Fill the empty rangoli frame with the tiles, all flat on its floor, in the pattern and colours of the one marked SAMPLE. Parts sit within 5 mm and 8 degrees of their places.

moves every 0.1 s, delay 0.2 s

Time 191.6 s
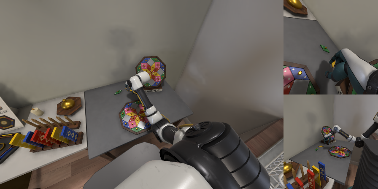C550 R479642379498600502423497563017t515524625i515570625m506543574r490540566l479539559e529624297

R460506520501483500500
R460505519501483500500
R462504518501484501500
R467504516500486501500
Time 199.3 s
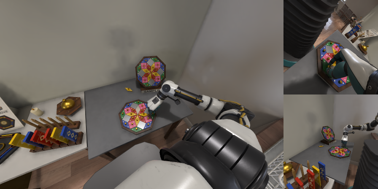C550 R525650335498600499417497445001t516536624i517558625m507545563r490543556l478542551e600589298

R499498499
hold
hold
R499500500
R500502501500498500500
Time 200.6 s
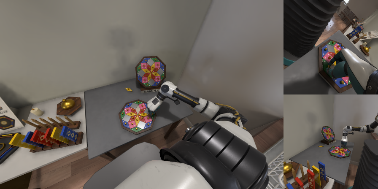C550 R525653335497600498419497441001t516536625i517558626m507545563r490543556l478542551e597596295

hold
hold
Rt501507498i500492498
R499499499t500503499i500497499
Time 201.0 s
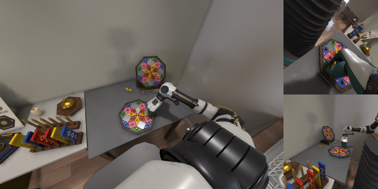C550 R525655335497600498419497441001t516536625i516559626m507545563r490543556l478542551e596597295

Rt500499500i500501500
Rt500497500i500503500
R499496499t500496500i500504500
R499492499t500489500i500511500m500500502r500499504l500499503
R499485499t499491500i499508500m500499507
R499482500500501500500m500500505r500498507l501498506
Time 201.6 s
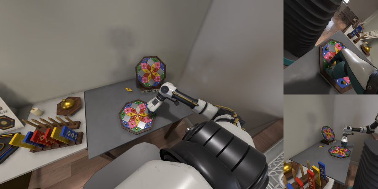C550 R525653335498600498419497441009t516530625i516564626m507545564r490542556l478542551e597596295

R497482502500503500500m500500506r500499504l500499503
R493486504500506500500m500500502r500500504l500500503
R489489506500511500500m500500502r500500502l500500502
R486492508500515500500m499500502r500500502
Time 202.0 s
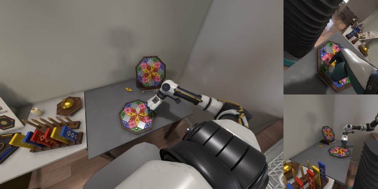C550 R524648335498600498418497443018t515524625i515569626m507544570r490541562l478540556e600588299

R484496511500517500500r500500502
R482498513500519501500m500500502r500500502l501500501
R481499513501520500500m500500502
R481498513501520500500
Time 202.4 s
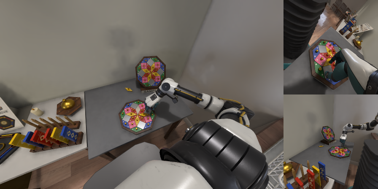C550 R518646340497600499406497465018t515524625i515570626m506544573r490541565l478540558e599591298

R481499513500520500500l500499501
R482499514500520500500
R483499514500521500500
R483498514501520500500
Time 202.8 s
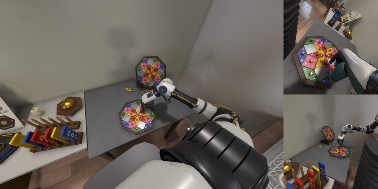C550 R512646345497600499401497489018t515524625i515570626m506544574r490541566l479539559e592602295

R484499514501520500500
R483499514501520500500
R484499515500521500500
R484499515500520500500
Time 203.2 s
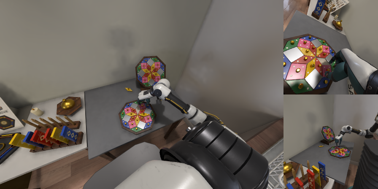C550 R505646351497600500402497517018t515524625i515570626m506544574r490541566l478539560e582614290

R485499515501520499500
R485499515501520499500
R485498515501520500500
R486498516500520500500
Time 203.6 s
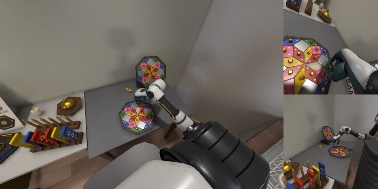C550 R499646357497600501410497544018t515524625i515570626m506544574r490541566l478539560e565625286

R486498516500520500500
R486499517500520499500
R487499516501520499500
R487498516501520499500
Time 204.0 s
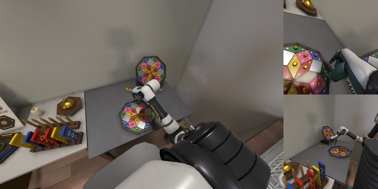C550 R494646364497600502426497567018t515524625i515570626m506544574r490541566l478539560e548630285

R488498516501520500500
R488498517501520500500
R489498518501520500500
R489498518500520500500
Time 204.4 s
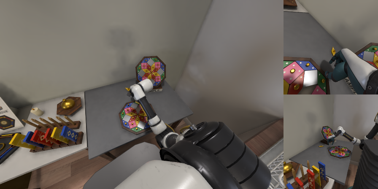C550 R488646372498600503451497587018t515524625i515570626m506544574r490541566l478539560e533630284

R489498518500520500500
R489498518500521499500
R489498518501520499500
R490498518501520500500
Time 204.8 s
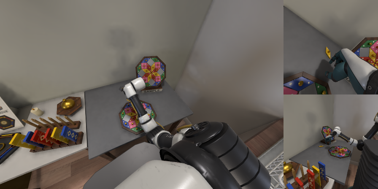C550 R485646378499600502474497596018t515524625i515570626m506544574r490541566l478539560e520627287

R491499518501520500500
R491498518500520500500
R491498519500520500500
R491497519501520500500
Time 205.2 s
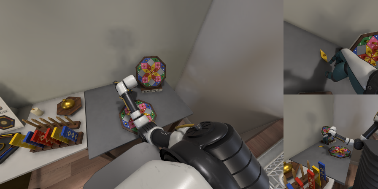C550 R481646386500600503502497600018t515524625i515570626m506544574r490541566l478539560e511622292

R492498519501520499500
R492499519500520500500
R493502518500519500500
R494507516500517500500
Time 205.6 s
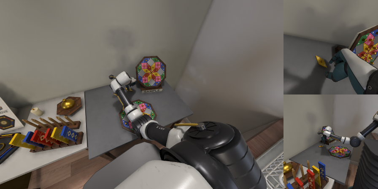C550 R477646394501600503529497596018t515524625i515570626m506544574r490541566l478539560e504614300

R495515512501513500500
R496519509501509500500
R498515504
R500504501500502500500
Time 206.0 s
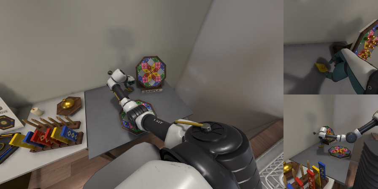C550 R475652401502600503550497586018t515524625i515570626m506544574r490541566l478539560e500606306

hold
hold
hold
R499503499t500506500i500494500
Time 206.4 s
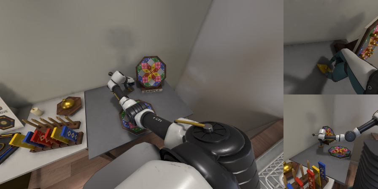C550 R475653402502600503552497585018t515524625i515570626m506544574r490541566l478539560e499605307

R499507499
R499508499t500506500i500493500
R500506499t500505500i501493500
R500503499t500505500i501493500
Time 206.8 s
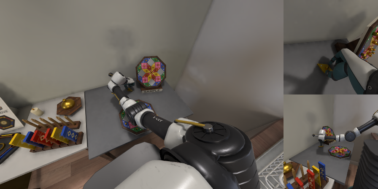C550 R475656402502600503552497586009t515529625i515564626m506544574r490541566l478539560e499604307

Rt500505500i501493500
Rt500505500i501493500
Rt500504498i500495498
R500499498t501508497i501491496m500500498r500500498l501501498
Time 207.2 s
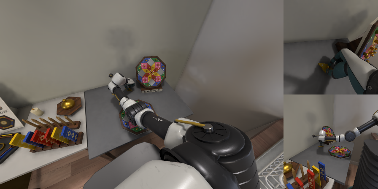C550 R475657402502600503552497586002t515533625i516557627m506544574r490541566l478539560e499604308

Rt501510497i501491496m500500497r500500497
Rt501511497i502491497m500500497l501500497
Rm500500497r500500497l501500498
Rt501510497m500500497r500500497l500500498
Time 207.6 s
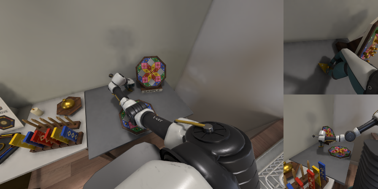C550 R475657402502600503552497586001t515534624i516557626m506544571r490541564l479540557e499604307

R500496499m500500497r500500497l500500498
R500492499
R500486499i501490497m500500497r500500497l500501498
R500480499
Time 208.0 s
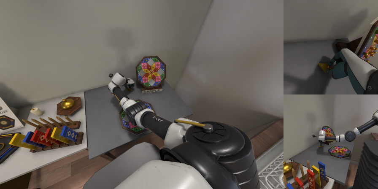C550 R475656402501600503552497586001t515534624i517557626m506544568r490540560l479540555e499604307

R500476497500499500500m500500497r500501497l500501498
R501474494500496500500
R503477490500491500500m500500497r500501498l500501498
R505482487500487500500
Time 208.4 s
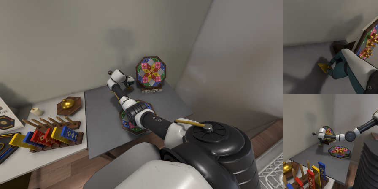C550 R475648401501600503550497587001t515534624i516557626m506544565r490541557l478541552e499606306

R507488483500484500500
R508493481500481500500i501490496m500501499r500502499
R508496480500480499500
R507497480500480499500
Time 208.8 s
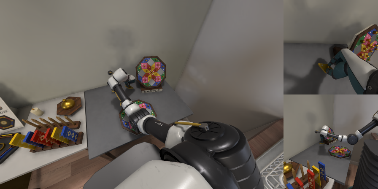C550 R478643395500600503530497595001t515534624i516557626m506544563r490542556l478542551e504614300

R507498480500480500500
R508499480500480500500
R508499480500479500500
R508499479500479500500
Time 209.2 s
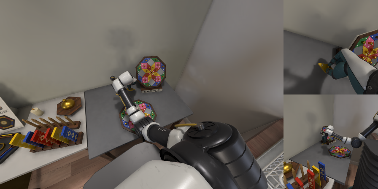C550 R481643388500600503503497600002t515534624i516557626m506545562r490543556l478542551e512622293

R508498480500480500500
R508498479500480500500
R507498480500479500500
R507499479500479500500
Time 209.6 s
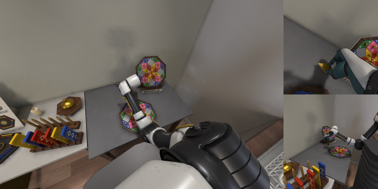C550 R484643380499600504474496597002t515534624i516557626m506545562r490543556l478542551e520627288

R507499480500480500500
R508499480499480500500
R508498480499480500500
R508498480500479500500
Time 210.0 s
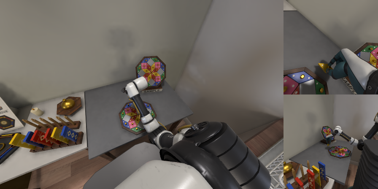C550 R487643372499600503448497585002t515534624i516557626m506545562r490543556l478542551e531629285

R507498480500479501500
R507498480499480500500
R508498480499480500500
R508499480500480500500
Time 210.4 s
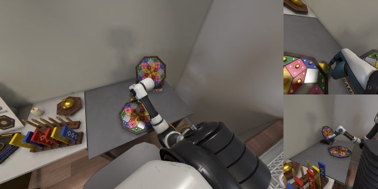C550 R490643364498600502424497565002t515534624i516557626m506545562r490543556l478542551e543630285

R508499480500479501500
R507498480500479501500
R507498480499480500500
R507499480499480500500
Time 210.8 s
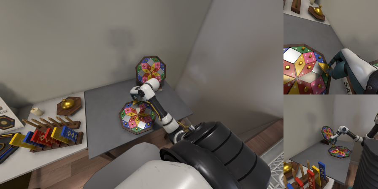C550 R493643357497600502410497543002t515534624i516557626m506545562r490543556l478542551e557627287

R506500481500481500500
R506501482500482500500
R505505485500485500500
R504509489500489500500
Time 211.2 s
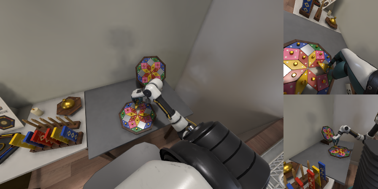C550 R496644349497600501402497518002t515534624i516557626m506545562r490543556l478542551e568623288

R502513493499493500500
R500513497
R499510499
R499504499
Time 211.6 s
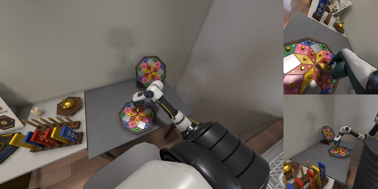C550 R497649346497600500400497506002t515534624i516557626m506545562r490543556l478542551e570623287

hold
hold
hold
hold
hold
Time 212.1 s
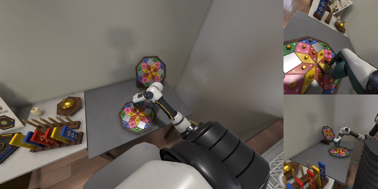C550 R497650346497600500400497506002t515534624i516557626m506545562r490543556l478542551e569623286

R499499500
hold
hold
R499498500
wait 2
R499501499
R500503499
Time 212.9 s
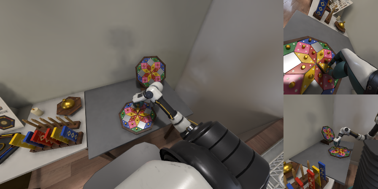C550 R497650347497600500400497506002t515534624i516557626m506545562r490543556l478542551e569623287

R500506499501501500500
R500507499
R499508499
R499506500
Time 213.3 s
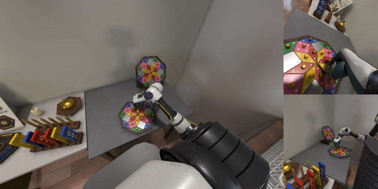C550 R497653347497600501400497507002t515534624i516557626m506545562r490543556l478542551e569624285

hold
hold
hold
Rt501505499i501495499
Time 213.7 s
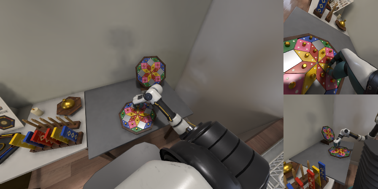C550 R497654347497600501400497507003t515533625i516557626m506545562r490543556l478542551e568625284

R499499500t500499500i500499500
Rt500498500i500502500
R499498500t500496500i499504500
R499495499t500490499i499512499m500500502r500499502l500499501
R499491499t500491500m500497504r500496503l501497503
R499486499t500495500m500499505r500499505l501498505
R499482499m500499508r500499503l500499503
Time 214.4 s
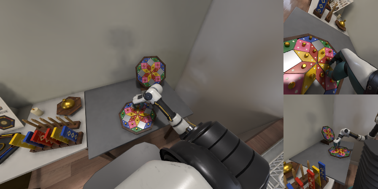C550 R497653347497600501400497507016t515525624i515567625m506544564r490541558l478540552e568624285

R500478499t500501500r499501505l500500502
R500478499m500500505l500500502
R499485499
Rm500500502r500500502l501500502
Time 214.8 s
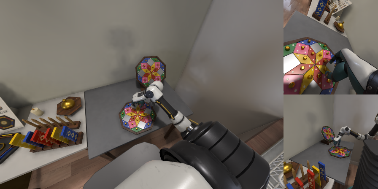C550 R497646347497600501400497507017t515524624i515570625m506543572r490541563l478539556e571622288

R499498499
Rl500500502
Rr500499501l500500502
R499493500t500487500i500512500
R499482500t500485500i500514500
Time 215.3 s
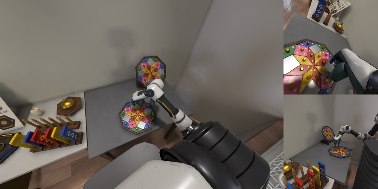C550 R497644347497600501400497507017t515524624i515570625m506543574r490541565l478539559e571621289

R499471499
R500467499
R500469499
R499475499
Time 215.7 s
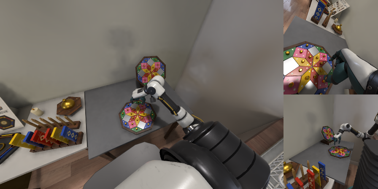C550 R497635347497600501400497507038t515510624i515584625m506543574r490540566l478539560e574617294

R499483499
hold
hold
hold
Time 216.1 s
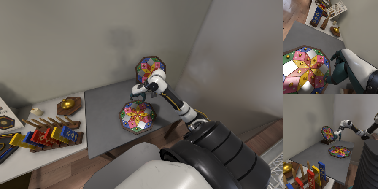C550 R497628347497600501400497507039t515510624i515584625m506543574r490540566l478539560e576614298

R499499499
hold
R501502498t500513500i500487500
R504508495500498500500
R509516491498496499500t500512500i500488500
R513524487495495498500t501503500i501498500l501500499
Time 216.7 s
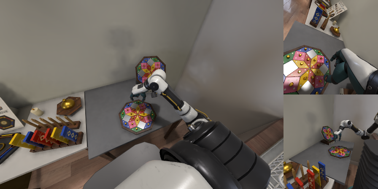C550 R499630346497600501400497506022t515520624i515573625m506543574r490540566l478539560e578613297

R516530485492494498500t500501500i500498500l501500500
R516531484491493498500i500498500
R515528486491493497500t500505499i500493499m500500499r500500499l500500499
R511522489492495497500t500502500i500499500m500501500r501500500l500501500
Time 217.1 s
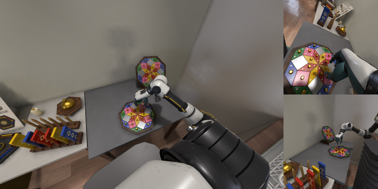C550 R504641341500600491400500498019t515522624i515570625m506543574r490540566l479539560e584610294

R506516494492497497500t500506499i500495499m500501499r500500499l500500499
R502512498492499497500t500499500i500502500m500500501r500500501l500500501
R499507500493500497500
R499503500
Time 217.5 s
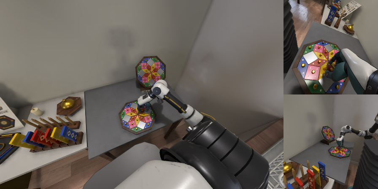C550 R508649337505598480400503493013t515527624i515566625m506544573r490540565l479539559e581613293

hold
hold
hold
R500502498t500504500i499497500
R500507497
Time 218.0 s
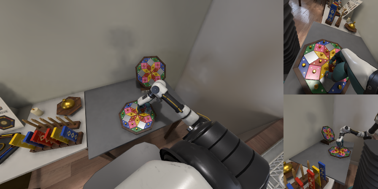C550 R508650337506597477400505493016t515524624i516569625m506543574r490540566l479539560e579615293

R500509496t500504500
R500507497t500503500i500497500
R500504498t500503500i501497500
Rt500503500i501497500
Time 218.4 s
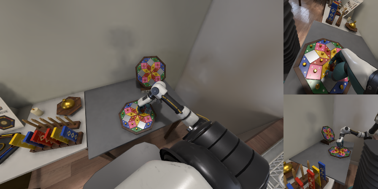C550 R508653337506597477400505493011t515529624i515566625m507543574r490540566l479539560e579616291

R499499499t500503500i500497500
Rt500503500i500497500
Rt500503500i500497500
Rt499498500i500497500
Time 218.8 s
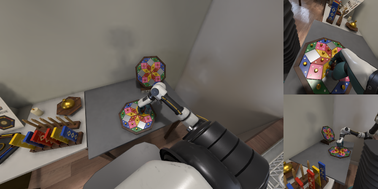C550 R508654336506597477400505493006t515532624i516563625m507543574r490540566l479539560e579616290

Ri500497500
Ri500496500
Rt500499500i500496500
Ri500496500
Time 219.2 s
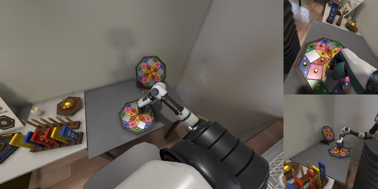C550 R508654336506597477400505493005t515531624i516558625m507543574r490540566l479539560e579616290

Ri500496500
Ri500496500
Ri500495500
Rt501504499i501497498m500500499r500500499l500500499
